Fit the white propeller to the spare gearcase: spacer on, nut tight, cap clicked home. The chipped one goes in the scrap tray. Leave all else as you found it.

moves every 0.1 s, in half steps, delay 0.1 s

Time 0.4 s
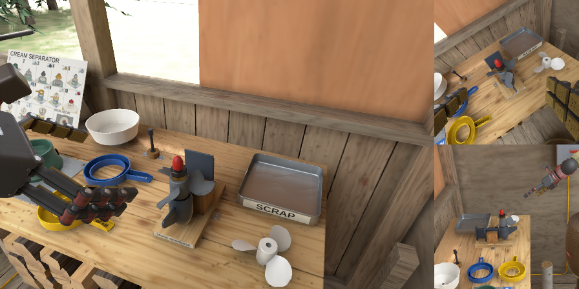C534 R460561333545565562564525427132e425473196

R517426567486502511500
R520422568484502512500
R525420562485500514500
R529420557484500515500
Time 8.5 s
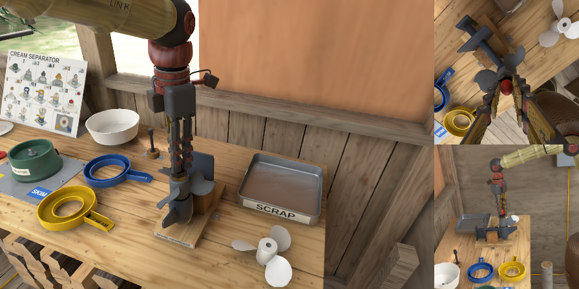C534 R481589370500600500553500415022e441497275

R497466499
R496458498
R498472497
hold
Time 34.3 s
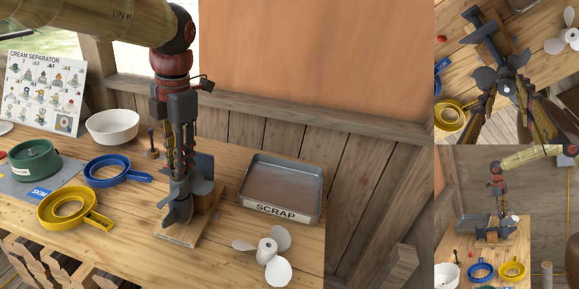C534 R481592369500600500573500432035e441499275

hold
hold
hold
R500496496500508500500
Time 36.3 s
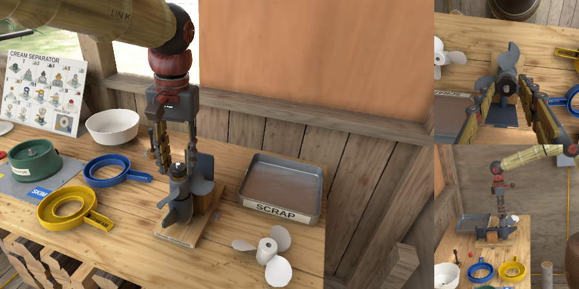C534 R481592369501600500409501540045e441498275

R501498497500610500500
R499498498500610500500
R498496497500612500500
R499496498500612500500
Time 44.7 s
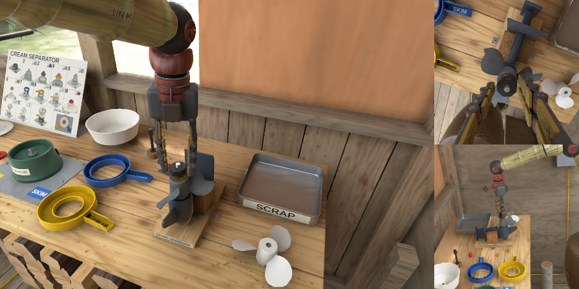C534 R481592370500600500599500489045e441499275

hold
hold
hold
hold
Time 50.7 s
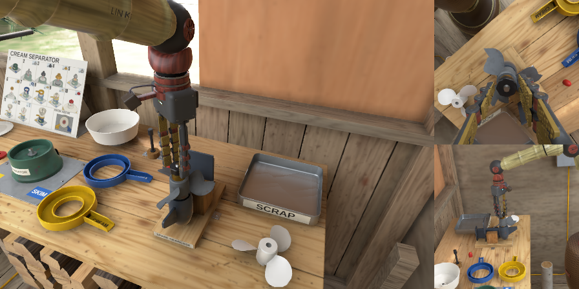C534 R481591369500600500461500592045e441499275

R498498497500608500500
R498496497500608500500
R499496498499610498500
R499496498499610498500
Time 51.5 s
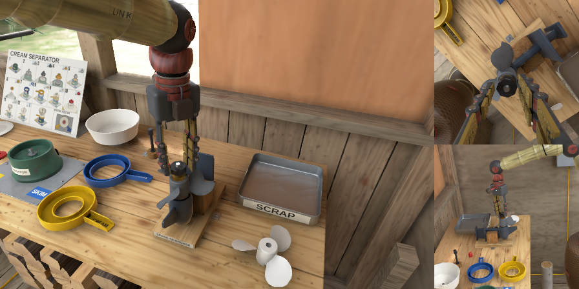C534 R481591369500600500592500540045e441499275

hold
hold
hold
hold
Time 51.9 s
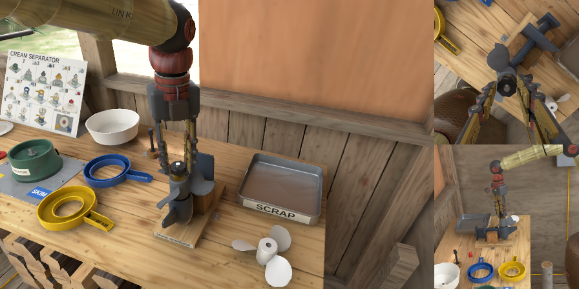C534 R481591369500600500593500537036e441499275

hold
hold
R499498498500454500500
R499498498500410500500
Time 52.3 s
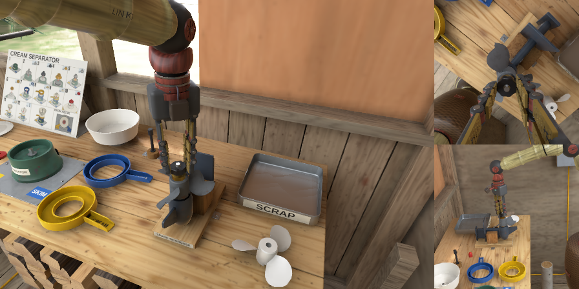C534 R481591369500600500592500540035e441499275

R499498498500392500500
R499498498501392502500
R499498498501392502500
R499498498501392502500
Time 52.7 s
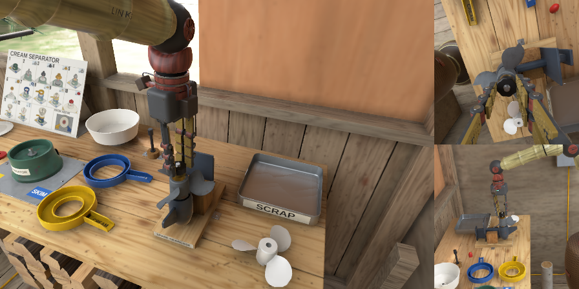C534 R481591369500600500536500593035e441499275

R499496498501390502500
R499496498501390502500
R499496498501392502500
R498496497501392502500
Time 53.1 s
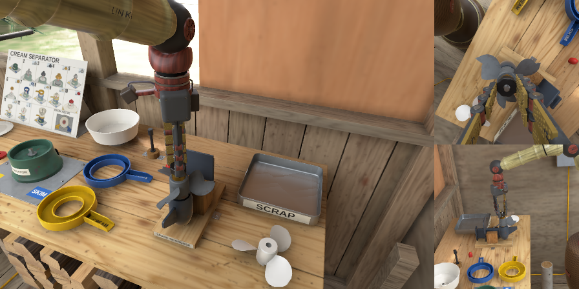C534 R481591369500600500466501594035e441499275

R498496497501392502500
R498496497501390502500
R498496497501390502500
R498496497501392502500
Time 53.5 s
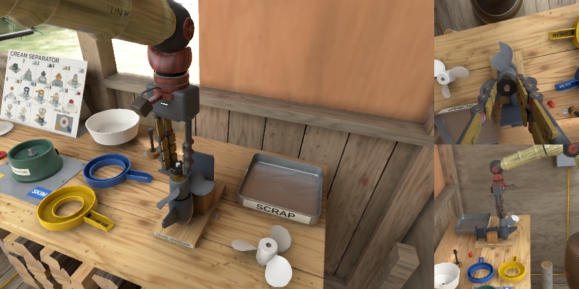C534 R481591370501600500405501531035e440498275

R498498497501392502500e504496510
R498498497499390503500
R498498497499390503500
R498498497498392501500
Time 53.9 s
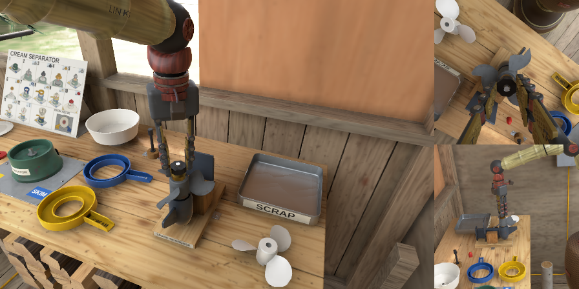C534 R481591370501600501412501452035e440497274

R498498497498392501500
R498498497498392501500
R499498498498392501500
R499498498498390501500
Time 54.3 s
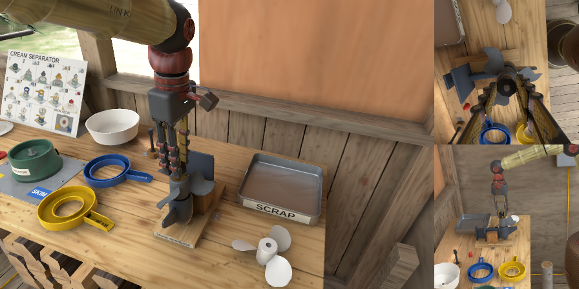C534 R481591370500600501473501404035e441498275

R499496498498390501500
R499496498500392500500
R499496498500392500500
R499496498500398500500
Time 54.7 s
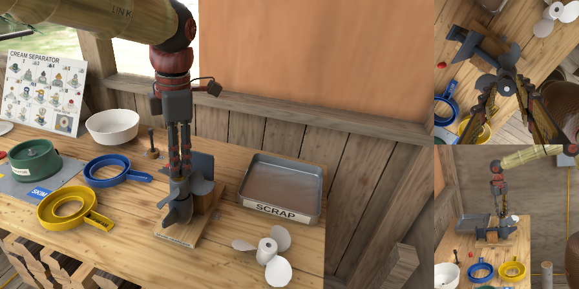C534 R481591369499600500551500414035e441498275

R499490498500436500500
R498484497500476500500
hold
hold
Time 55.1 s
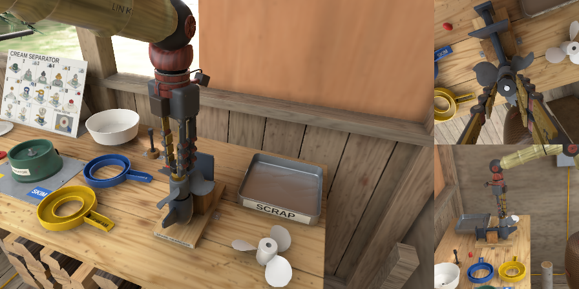C534 R481590369500600499580500440035e441498275

hold
R499474498500504500500
R496452500502508499500
R486448504502516499500
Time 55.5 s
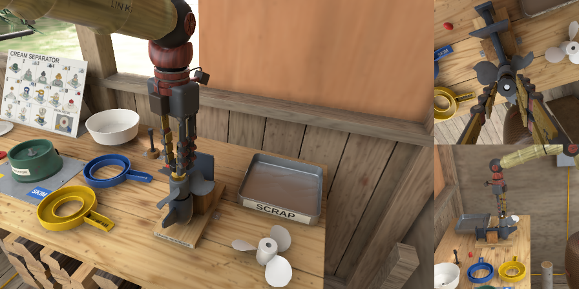C534 R481586370500600499579500439035e440497274

R472462508500522500500
R457482518498526501500
R447498525500530500500
R440512524500534500500
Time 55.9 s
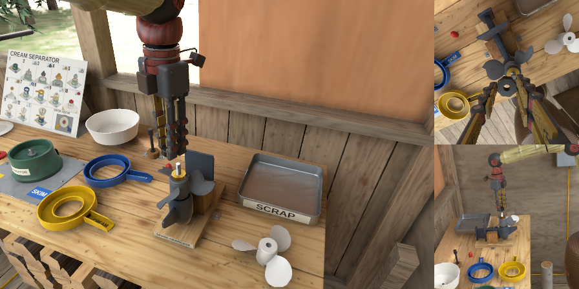C534 R474580373500600500568500426035e438497275

R439522523501534502500
R441530523501534502500
R444534524500536500500
R447540522500536500500
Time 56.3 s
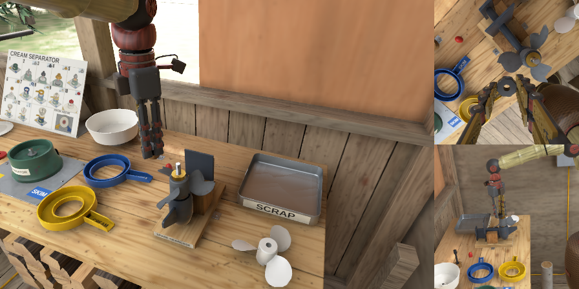C534 R463585378500600500549500413035e436498278

R449544521501536502500
R452546519501536502500
R457548518502536499500
R459552517502534499500
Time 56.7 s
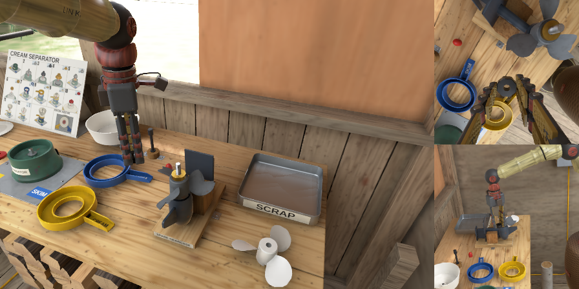C534 R450596384500600500521500402035e433500284

R460554516501534502500
R464556514501536502500
R470560512500536500500
R473562510500536500500
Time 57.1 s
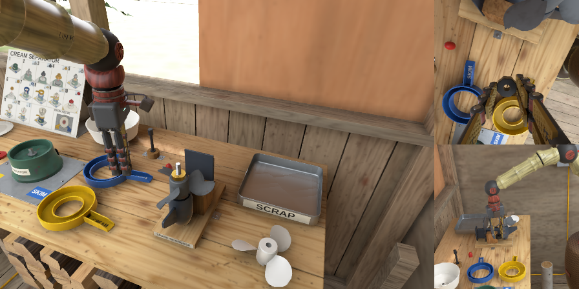C534 R443607387500600500498500400035e432503288

R476564511503536501500
R480566506503534501500
R486566504500534500500
R489562502500534500500
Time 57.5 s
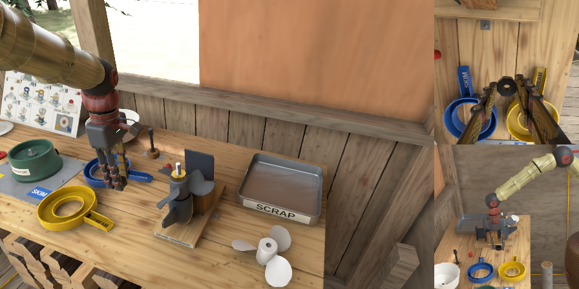C534 R437624390500600500468500405035e430508296

R494558502500532500500
R497546499503524501500
R499536498503516501500
R501524497500508500500
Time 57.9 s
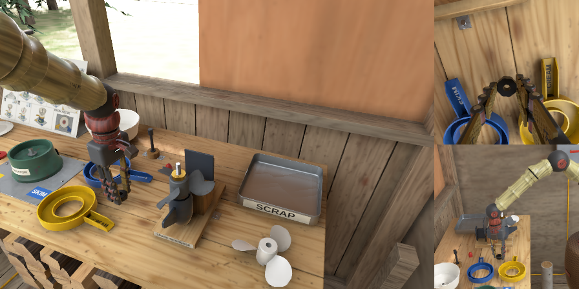C534 R435636390500600500449500414035e430512300

R501516497
R502508499
R502502499500500500512
hold
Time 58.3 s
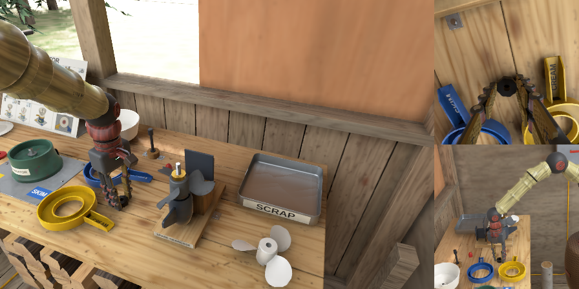C534 R435640390500600500447500415035e430513302

R501498497
hold
hold
hold
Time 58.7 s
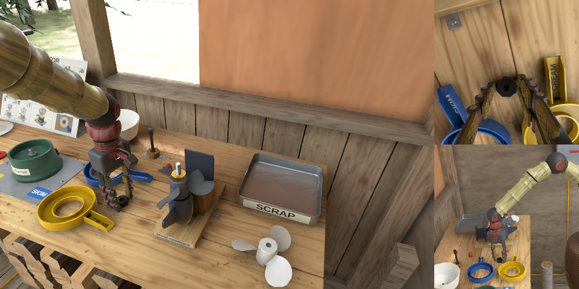C534 R435640390500600500447500415047e430513302

R502496499
hold
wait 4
R503496498
hold
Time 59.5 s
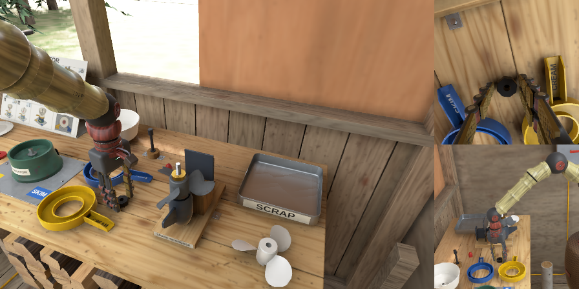C534 R435640390500600500447500415047e430513302

hold
hold
R502468496501504502500
R504436495501508502500
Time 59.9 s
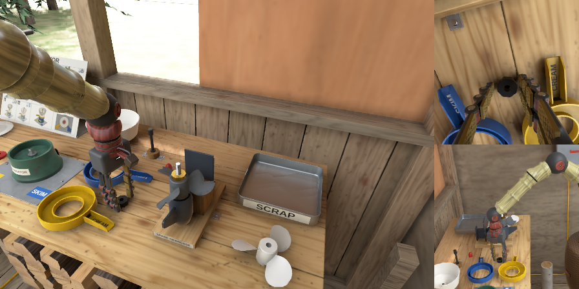C534 R435638390500600500446500416047e430512301

R512410492502518499500
R521402489499526498490
R532398484500530500500
R543400482500532500500
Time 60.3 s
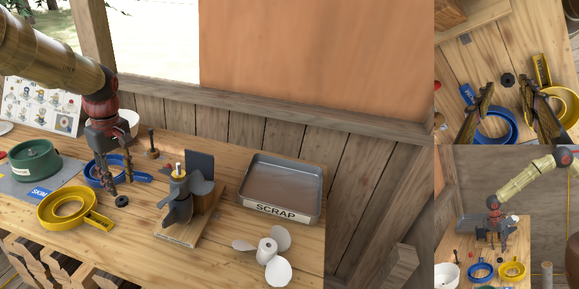C534 R439618388500600501433501426047e431505292

R551406477498532501500
R557410473498532501500
R563418469497530499500
R569420467499530498500
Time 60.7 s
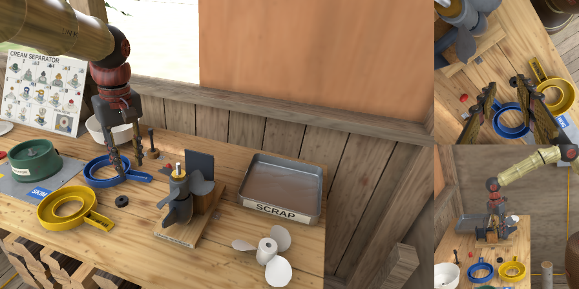C534 R451599383500600501417500444037e434500283

R574426464499532498500
R579432464500532500500
R582442462500530500500
R582454462499530498500
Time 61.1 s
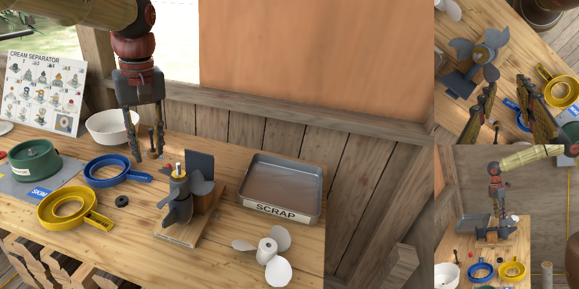C534 R468585376499600501406500465037e437497276

R573476465499526498500
R558500472499520498500
R536528482499516498500
R517550489499512498500
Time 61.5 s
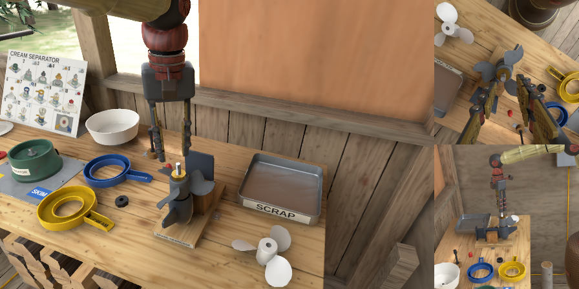C534 R481584370500600501402500480037e440497274

R504554495
R499546498
R498532497
R498520497
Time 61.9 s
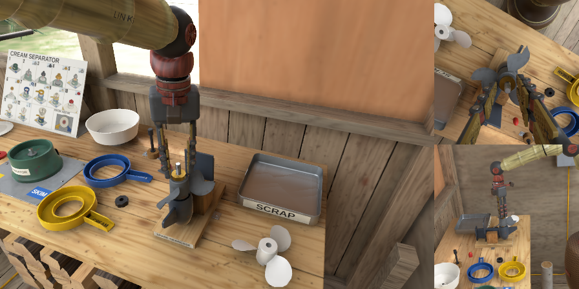C534 R481594370500600500401500483037e441498275

R499506498
hold
hold
R498496497500500500484
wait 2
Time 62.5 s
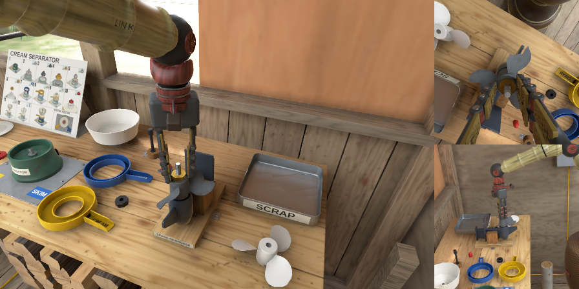C534 R481596369500600500401500483037e441498276

R499498498
hold
hold
hold
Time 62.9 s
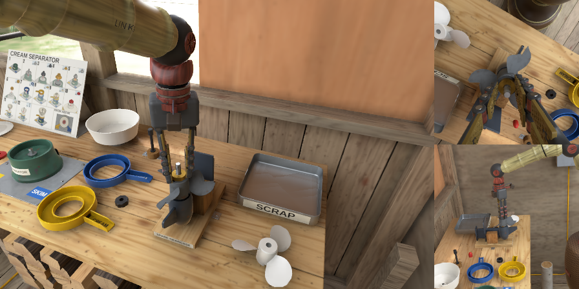C534 R481596369500600500401500483031e441498276

hold
hold
hold
hold
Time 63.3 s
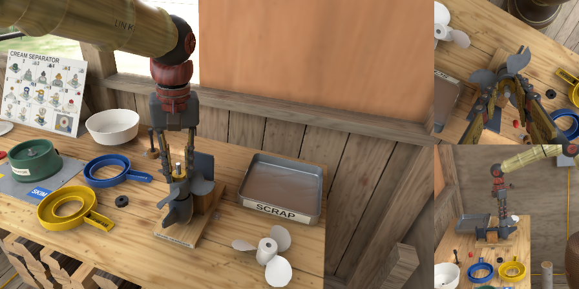C534 R481596369500600500401500483030e441498276

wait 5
R498470497
R496444498
R493430497
R487438491500498500500
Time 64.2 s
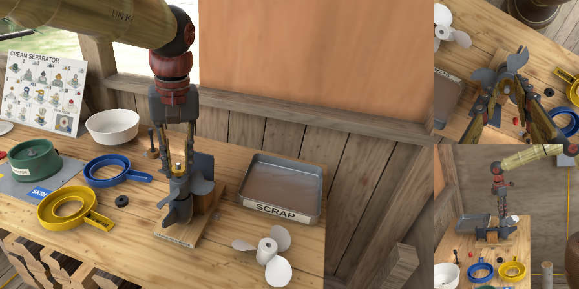C534 R481589369500600501401500483030e440497274

R465448482498496501500
R443462470500494500500
R424488459500492500500
R412514452500492500500
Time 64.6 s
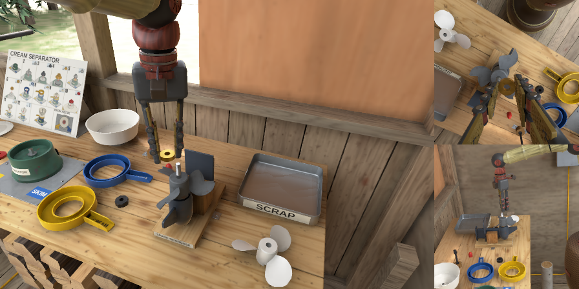C534 R472580365501600501402501479030e435494265

R417542456498492501500
R428560461498490501500
R440578469499490503500
R451586472499492503500
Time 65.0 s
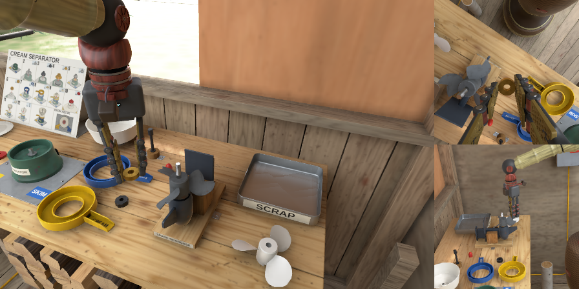C534 R455591356501600500404501473030e430494257

R462594477499492503500
R469598482501490502500
R479600485501492502500
R485600488500492500500
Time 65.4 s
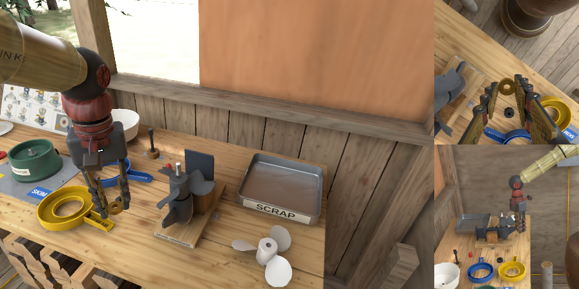C534 R447612352500600500406500466030e430496261

R489598490500492500500
R494592494503492501500
R497574495503494501500
R500552496502496499500
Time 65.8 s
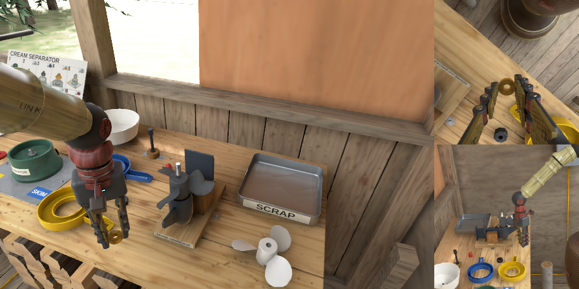C534 R445633351500600500408500461030e431500270

R501530497
R501518497500498500500
R502508499
R502502499500500500517
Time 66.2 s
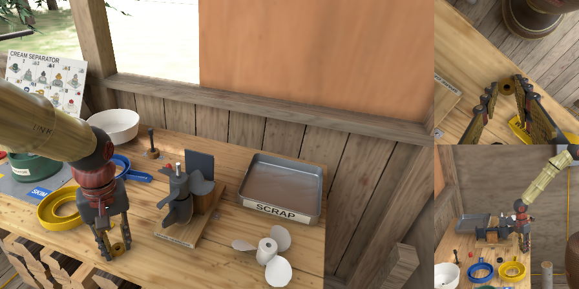C534 R444640351500600500409500459030e432501273

hold
hold
hold
hold
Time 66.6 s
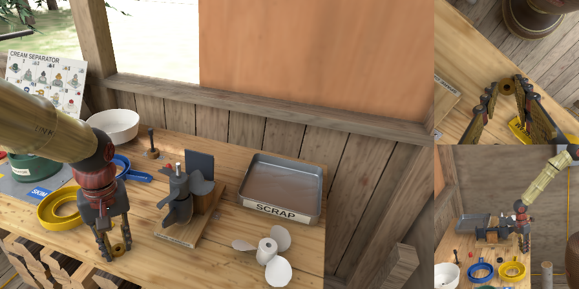C534 R444640351501600500409501460033e432501273

hold
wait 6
R502496499
hold
R503498498
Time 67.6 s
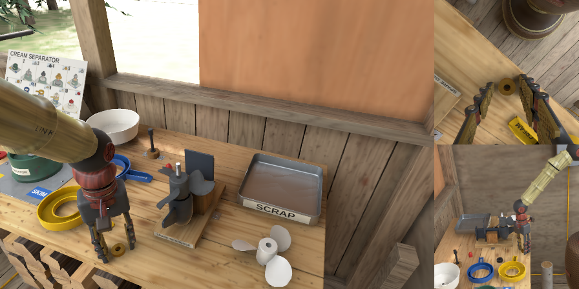C534 R445640351501600500409501460047e432501273

hold
hold
R502468499503502501500
R502436499506504501500
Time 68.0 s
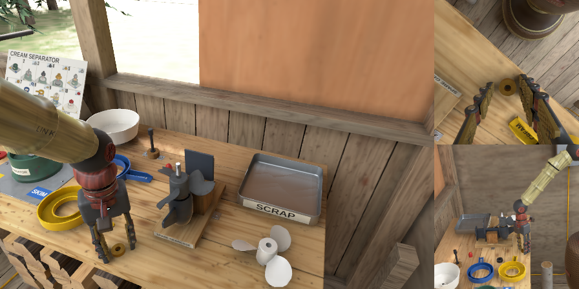C534 R445639351500600501408501460047e432501271

R502410499509506504500
R504400500512506504500
R508394505514506503500
R510392505514508503510
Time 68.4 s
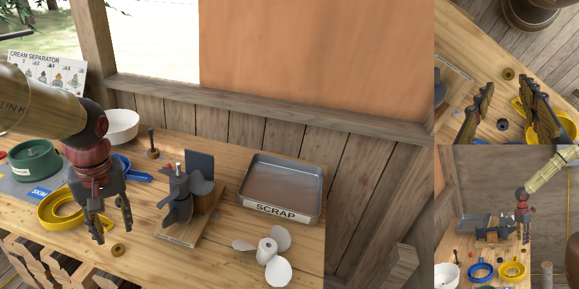C534 R445621351499600508407502464047e430497260

R516394506512508504500
R520394509512508504500
R526396512512508504500
R533398514514508503500
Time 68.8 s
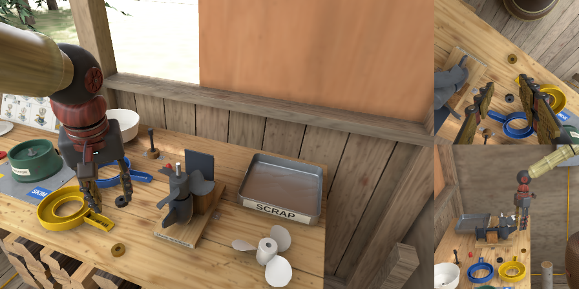C534 R450595353496598520404502470048e427493244

R545406519514508503500
R557414525512508504500
R570432531512508504500
R579454535512508504500
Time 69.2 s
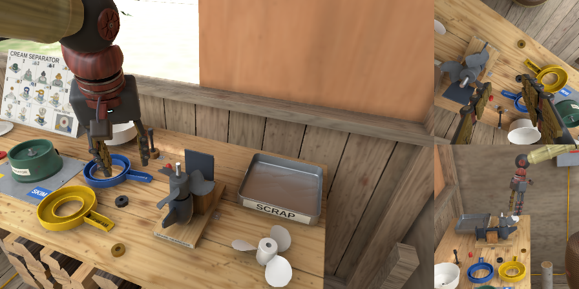C534 R459579358495596528403502476057e426492242

R585486536512508504500
R585512536514506503500
R568538528514506503500
R548554519511506502500
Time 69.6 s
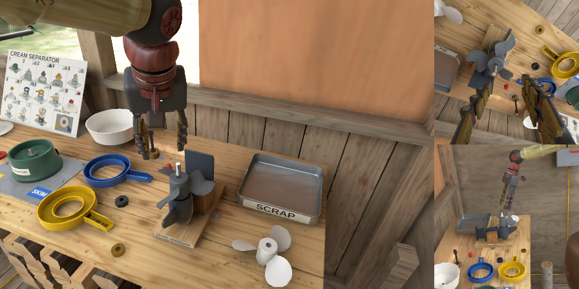C534 R478579367493592538402500481057e432493251

R523572507507504500500
R507576500504502500500
R498568497
R496550498
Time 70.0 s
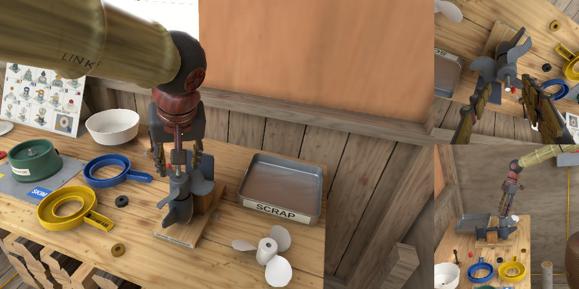C534 R482594368492591541401500483057e435495256

R498532497
R498520497
R499508498
hold
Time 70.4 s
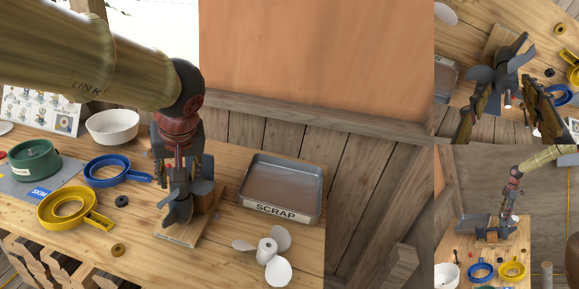C534 R482600368493591541401500483057e436496257

hold
R498498497500500500460
R498498497500500500460
R499498498500500500460
hold
R501496497500500500460
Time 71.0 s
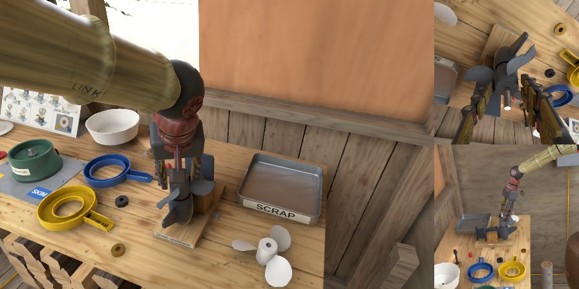C534 R481600368493591541401500483051e436496257

R501496497500500500460
R499496498500500500490
R499496498500500500490
R499496498500500500490
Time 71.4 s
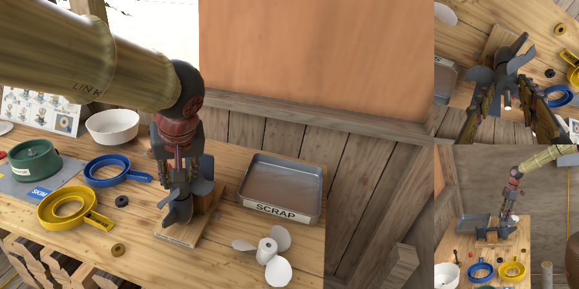C534 R481600368493591541401500483044e436496257

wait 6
R498496497
hold
hold
hold
R499468498
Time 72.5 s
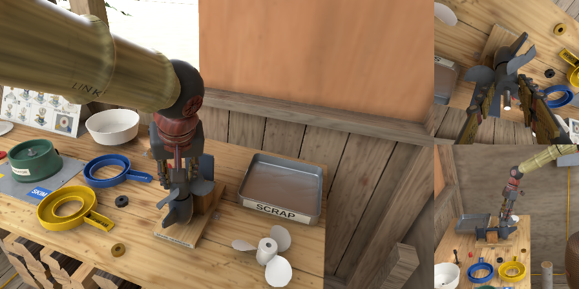C534 R481600368493591541401500483043e436496257

R499440498
R498422497
R498424497
R499422498
